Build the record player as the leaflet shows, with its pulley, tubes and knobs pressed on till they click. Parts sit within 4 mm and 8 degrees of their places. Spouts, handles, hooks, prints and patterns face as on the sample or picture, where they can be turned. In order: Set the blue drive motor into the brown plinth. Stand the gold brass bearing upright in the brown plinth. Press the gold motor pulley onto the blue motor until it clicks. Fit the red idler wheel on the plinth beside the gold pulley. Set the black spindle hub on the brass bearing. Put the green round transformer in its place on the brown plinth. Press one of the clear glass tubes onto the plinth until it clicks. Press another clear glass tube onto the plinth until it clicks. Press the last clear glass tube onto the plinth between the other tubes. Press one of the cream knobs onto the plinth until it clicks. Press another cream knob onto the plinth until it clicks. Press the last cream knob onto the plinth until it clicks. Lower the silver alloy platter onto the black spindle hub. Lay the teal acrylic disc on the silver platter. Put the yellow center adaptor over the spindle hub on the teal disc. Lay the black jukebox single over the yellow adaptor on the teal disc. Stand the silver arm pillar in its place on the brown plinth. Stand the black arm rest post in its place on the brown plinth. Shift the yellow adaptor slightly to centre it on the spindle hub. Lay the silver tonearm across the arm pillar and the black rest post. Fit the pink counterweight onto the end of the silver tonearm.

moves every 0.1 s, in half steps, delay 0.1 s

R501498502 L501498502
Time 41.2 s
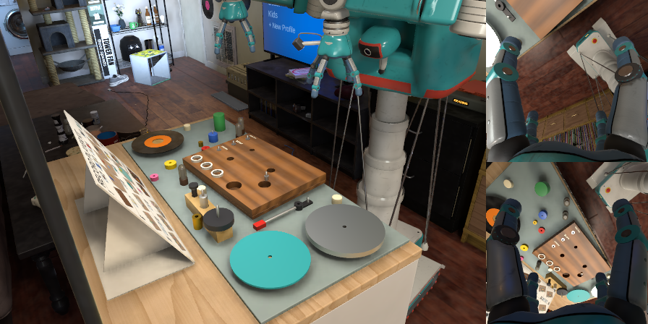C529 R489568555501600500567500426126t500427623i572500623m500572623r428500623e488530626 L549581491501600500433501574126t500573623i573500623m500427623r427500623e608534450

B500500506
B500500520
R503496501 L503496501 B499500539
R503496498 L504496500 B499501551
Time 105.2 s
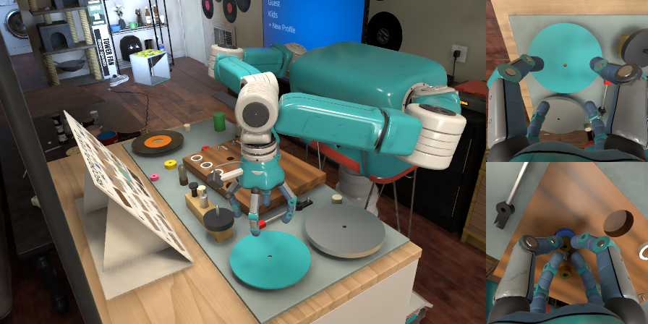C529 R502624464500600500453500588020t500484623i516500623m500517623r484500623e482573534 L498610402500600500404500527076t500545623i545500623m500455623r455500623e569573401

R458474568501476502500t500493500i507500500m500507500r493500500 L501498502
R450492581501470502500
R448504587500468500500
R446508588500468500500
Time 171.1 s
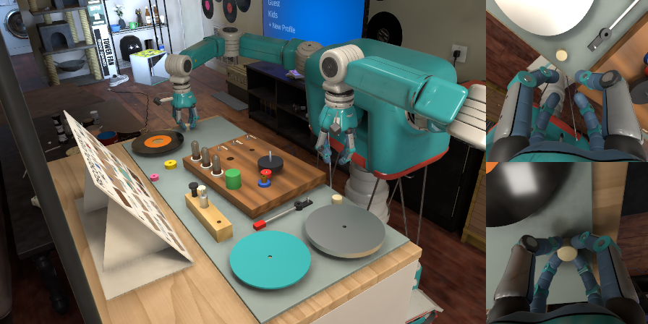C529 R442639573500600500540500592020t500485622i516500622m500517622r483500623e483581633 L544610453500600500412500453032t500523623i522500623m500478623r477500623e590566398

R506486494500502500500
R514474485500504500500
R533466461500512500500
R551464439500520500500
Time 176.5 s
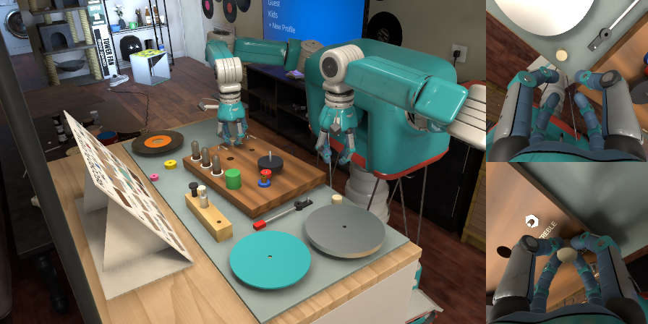C529 R483630521500600500585500553017t500486621i515500621m500516621r485500622e476575593 L544610453500600500412500453032t500523623i522500623m500478623r477500623e590566398

hold
hold
R501496502
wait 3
Rt500516491i477500486m500477486r524500485
Rt500503498i495500498m500495498r505500498
Rt500499500i501500500m500501500r499500500
Rt500498500i502500500m500502500r498500500
Rt500498500i502500500m500502500r498500500
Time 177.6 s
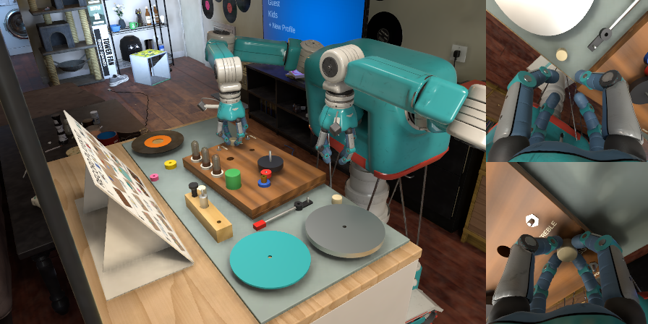C529 R483630521500600500585500553022t500483622i518500622m500519622r482500622e476575593 L544610453500600500412500453032t500523623i522500623m500478623r477500623e590566398

hold
Rr500500499
hold
R503492501 L503504501
R501476502m500499500 L503516498
R491458505500504500500 L505534497500498500500
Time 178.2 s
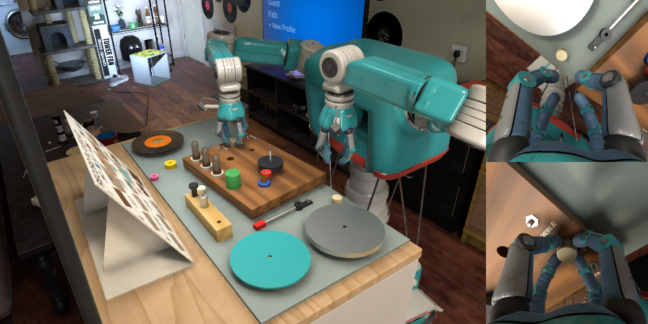C529 R483629521500600500585500553025t500481622i519500622m500520622r481500622e476574594 L544611453500600500412500453032t500523623i522500623m500478623r477500623e590567398

R469442518500510500500 L509560495500496500500
R446438531500516500500t500498500i501500500m500501500r498500501 L509576492500494500500
R426452540500522500500t500497501i502500501m500502501r497500501 L510574494
R412468547500526500500t500497501i503500501m500503501 L507560496
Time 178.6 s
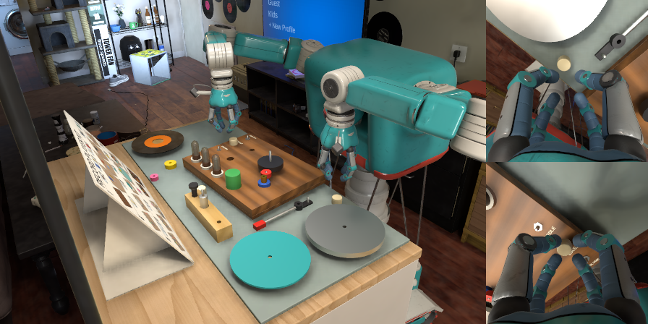C529 R476619525500600500588500547025t500481622i519500622m500519622r481500622e477570597 L546622452500600500413500451032t500523623i522500623m500478623r477500623e591571396

R407476550500528500500r498500501 L503540498498498501500
R407478550500528500500 L502520499
R408478549500528500500t500499500 L503506501
R414480547500528500500i501500500m500501500 L503500501
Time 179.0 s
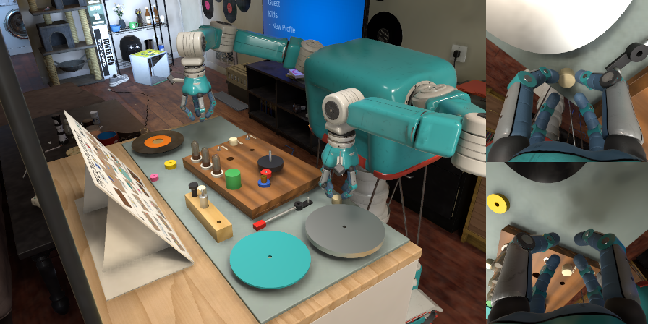C529 R456613535500600500596500528030t500478623i522500623m500521623r478500623e477569604 L546632451500600499414500450032t500523623i522500623m500478623r477500623e591576395

R428484539498522501500
R446486531501516502500
R465492520501512502500
R483496510
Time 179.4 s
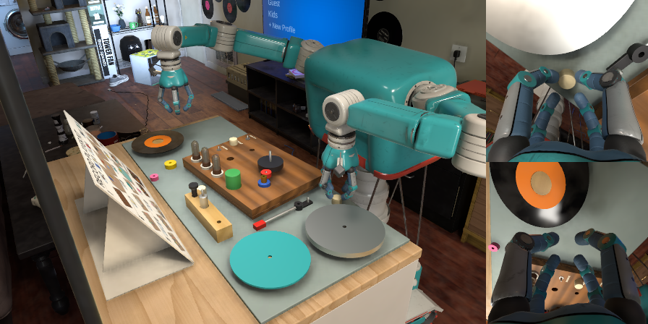C529 R439610544500600500599500510031t500478623i522500623m500522623r478500623e477569605 L546633451500600499414500450032t500523623i522500623m500478623r477500623e591576395

R493498504500502500500
hold
hold
L500508500
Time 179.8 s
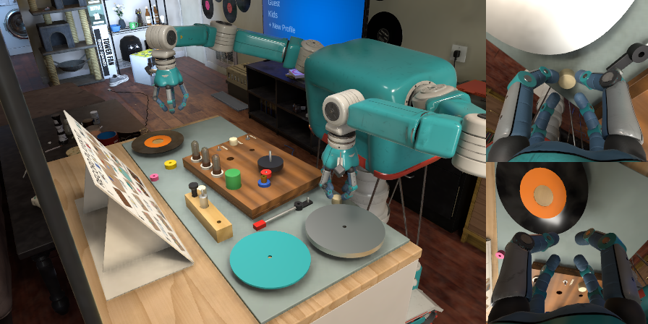C529 R437610545500600500600500508031t500478623i522500623m500522623r478500623e477569604 L546633451500600499414500450032t500523623i522500623m500478623r477500623e591576395

L500518500
L503520501
R503496501 L503516501
L501510502
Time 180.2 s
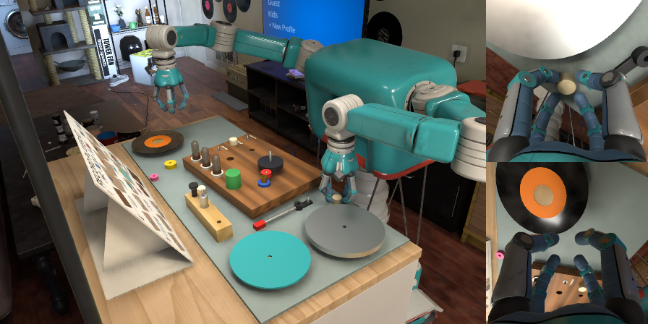C529 R437610545500600500600500508031t500478623i522500623m500522623r478500623e477569604 L546637451500600499414500450032t500523623i522500623m500478623r477500623e591578395

hold
hold
Lt500496500i497500500m500504500r505500500
Lt500495500i496500500m500505500
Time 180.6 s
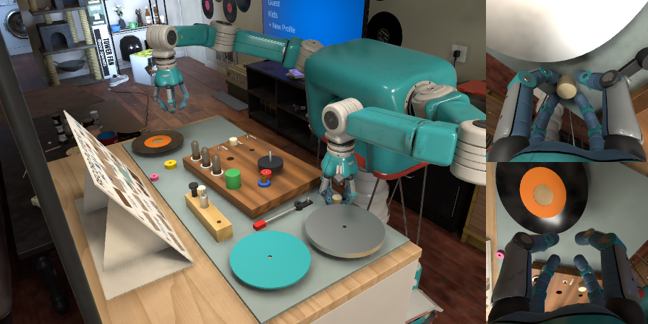C529 R437610545500600500600500508031t500478623i522500623m500522623r478500623e477569604 L546638451500600500414500450031t500522623i522500623m500478623r477500623e591579395

Li496500500m500505500r505500500
Lt500495500i496500500m500505500r506500500
Lt500495500i496500500m500503500r506500500
Lt500499500i499500500m500502499r502500499
